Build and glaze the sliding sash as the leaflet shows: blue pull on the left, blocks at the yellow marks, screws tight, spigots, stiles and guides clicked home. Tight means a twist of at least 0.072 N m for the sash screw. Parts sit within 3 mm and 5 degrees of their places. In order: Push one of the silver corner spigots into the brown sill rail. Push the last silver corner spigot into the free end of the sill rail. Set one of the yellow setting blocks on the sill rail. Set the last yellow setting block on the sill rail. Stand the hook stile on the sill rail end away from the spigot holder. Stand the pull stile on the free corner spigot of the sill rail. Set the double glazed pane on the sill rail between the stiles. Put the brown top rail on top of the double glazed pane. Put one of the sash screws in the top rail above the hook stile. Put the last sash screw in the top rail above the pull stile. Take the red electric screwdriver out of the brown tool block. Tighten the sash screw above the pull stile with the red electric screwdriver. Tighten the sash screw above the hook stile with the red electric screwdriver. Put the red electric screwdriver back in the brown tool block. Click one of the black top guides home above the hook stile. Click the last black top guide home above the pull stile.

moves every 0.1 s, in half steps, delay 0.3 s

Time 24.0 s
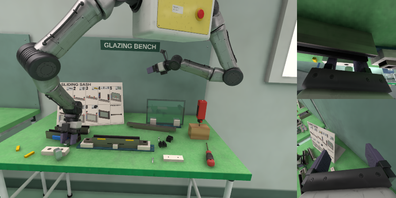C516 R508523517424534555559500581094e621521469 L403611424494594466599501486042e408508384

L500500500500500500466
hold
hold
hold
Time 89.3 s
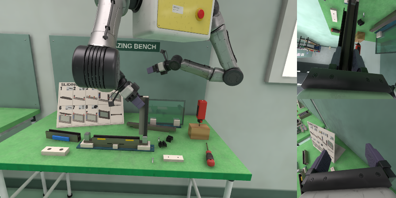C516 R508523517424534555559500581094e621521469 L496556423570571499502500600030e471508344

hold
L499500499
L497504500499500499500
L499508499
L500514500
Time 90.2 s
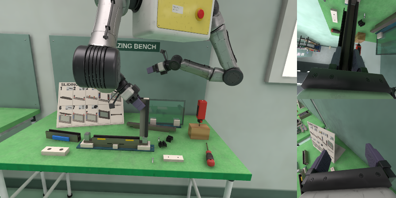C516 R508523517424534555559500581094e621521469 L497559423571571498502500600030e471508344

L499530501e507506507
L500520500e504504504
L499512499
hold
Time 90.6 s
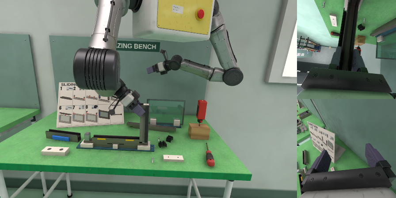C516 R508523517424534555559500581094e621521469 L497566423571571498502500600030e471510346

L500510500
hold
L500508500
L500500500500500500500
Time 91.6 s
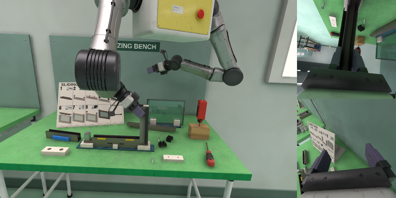C516 R508523517424534555559500581094e621521469 L497567423572570499502500600030e471510346

L500506500500500500514
L500506500500500500507
hold
hold
L499500499
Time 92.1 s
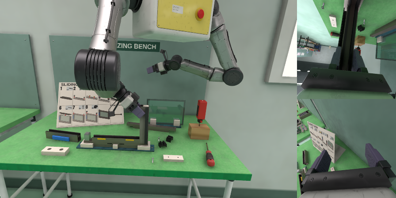C516 R508523517424534555559500581094e621521469 L497568423572570499502500600030e471510346

L497492500
L494482500
L489464500e496494493
L483450500e493490490
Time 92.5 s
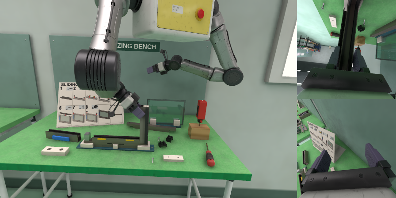C516 R508523517424534555559500581094e621521469 L497568423572570499502500600037e471510346

L476444501e486490491
L467448504500500503511
L449464508500502506500
L431484512501502507500
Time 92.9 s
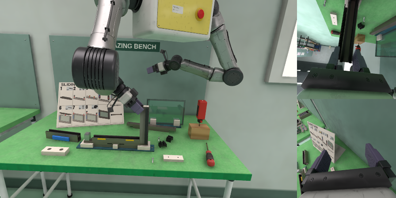C516 R508523517424534555559500581094e621521469 L495561423572570499502500600037e470509345

L408506517501504510500e445512517
L395520518503504514500e442512523
L389526521501504516500e437512524
L389528518501504516500e436508526
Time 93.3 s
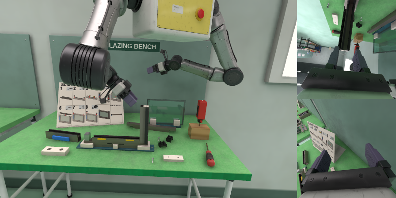C516 R508523517424534555559500581094e621521469 L484553424569572498503500600044e462508345

L389532518501504516500e440506527
L391534519503504517500e443504527
L391534519503504517500e446504530
L392536518503504517500e447504532
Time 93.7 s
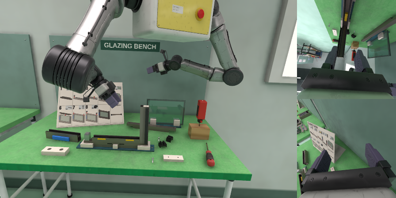C516 R508523517424534555559500581094e621521469 L460559428560580497506499600048e447510351

L392538518503504517500e451504533
L394540519503504517500e454504536
L394540519500504517500e456504537
L395542518500504517500e458504540
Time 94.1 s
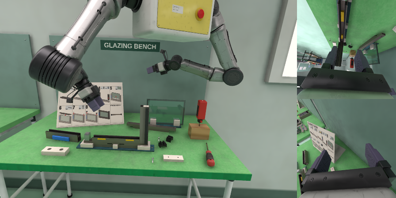C516 R508523517424534555559500581094e621521469 L440565431552585497509499600048e438511356

L395542518503504517500e460504542
L395544518503504517500e462504545
L395546518503504517500e464506549
L395548518503504517500e467506552
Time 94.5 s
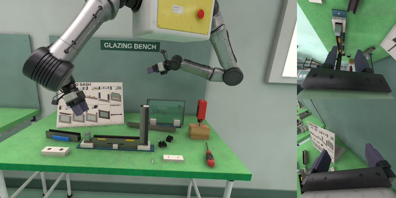C516 R508523517424534555559500581094e621521469 L418574435542591496512499599048e429512364

L396548520503502517500
L399550520501502518500
L404550518503504517500
L412546516501504516500
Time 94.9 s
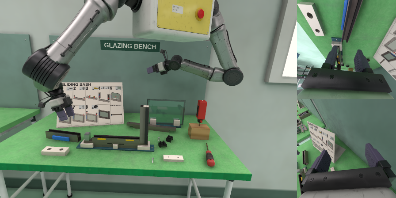C516 R508523517424534555559500581094e621521469 L396583438532595496515499599048e421513374

L433534512501502513500
L459522509
L482512504501502504500
hold
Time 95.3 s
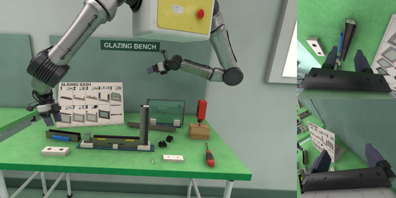C516 R508523517424534555559500581094e621521469 L376593442521598497517500599048e415514387

hold
hold
L500506500
L500514500
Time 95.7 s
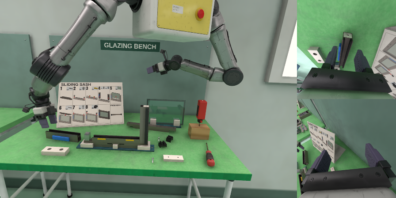C516 R508523517424534555559500581094e621521469 L370596443517598497518500598048e413514391

L503526500
L503534500
L504542499
L504544499499498501500
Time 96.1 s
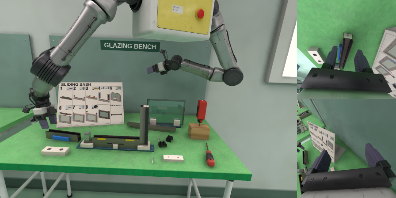C516 R508523517424534555559500581094e621521469 L370597443517598497518500598048e413515392

L504544499
L503540500
L500530500
L500518500
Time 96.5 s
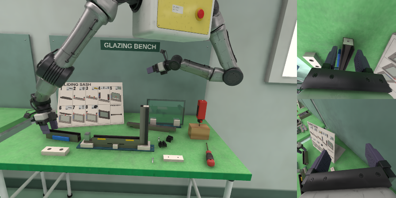C516 R508523517424534555559500581094e621521469 L371605442517598497517500598048e415517397

L500508500
hold
hold
L500500500500500500460
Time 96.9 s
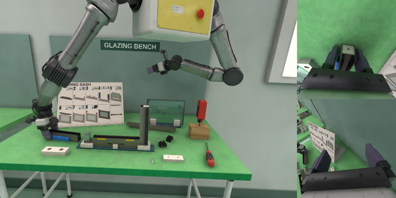C516 R508523517424534555559500581094e621521469 L371612443517598497517500599048e415518403

L500500500500500500460
L500500500500500500460
hold
hold
L500500500500500500460
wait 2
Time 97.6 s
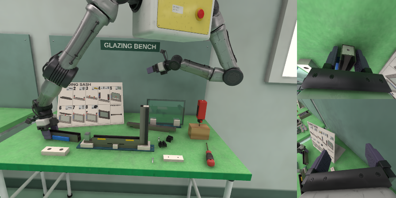C516 R508523517424534555559500581094e621521469 L371612443517599497517500599040e415518404

L500498500
L500492500
L500484500
L499474499
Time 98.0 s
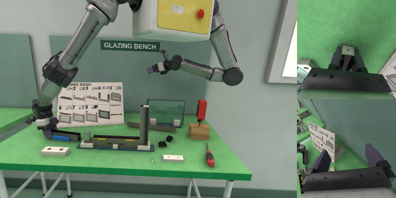C516 R508523517424534555559500581094e621521469 L371612443517599497517500598030e415518403

L499466499
L500468500
L500476500
hold
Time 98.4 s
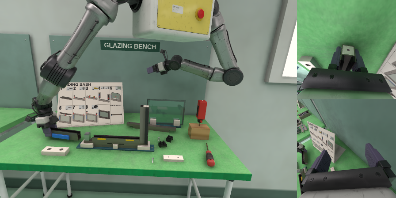C516 R508523517424534555559500581094e621521469 L371608442516599497517500599030e415517400

hold
hold
hold
L500488500500500503500
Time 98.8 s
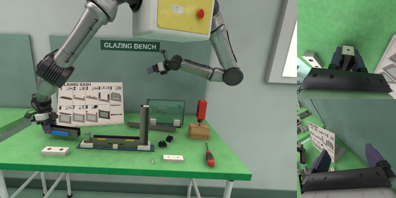C516 R508523517424534555559500581094e621521469 L371605442516599497517500599030e415516396

L503476500501500510500
L504456496503498520500e514496439
L510440493502498528500
L513430493502498534500
L516426493505498537500
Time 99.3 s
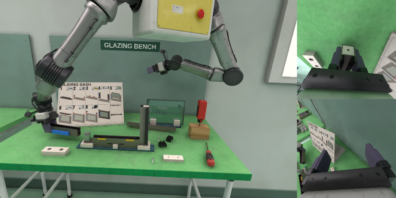C516 R508523518424534555559500581094e621521469 L372602442513599497517501599030e415516393

L518422493505496537500
L523422492505496537500e526484438
L526424492505496537500e531490445
L530428491504498538500e533492451
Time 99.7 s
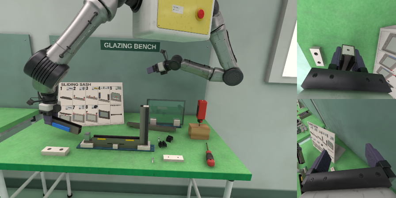C516 R508523517424534555559500581094e621521469 L374589441489599499515502599030e419513377

L533430488504498538500
L537434486504498538500
L544438485504496538500
L550444485504496538500
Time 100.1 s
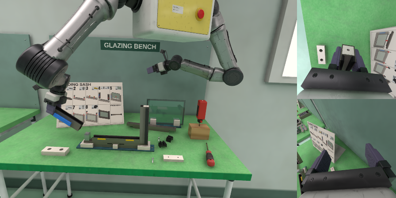C516 R508523517424534555559500581094e621521469 L379573439463593502512503599030e424510364

L555450483504496538500
L558456480504498538500e566506470
L563464478504498538500
L567470477504496538500
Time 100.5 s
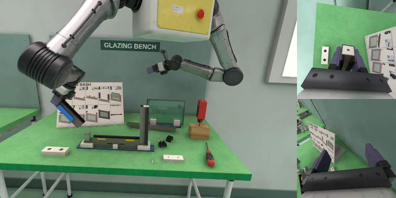C516 R508523517424534555559500581094e621521469 L388560437438579503509503600030e433509356

L570478477504496538500
L573486477504496538500
L574492476504498538500
L573496477504498538500
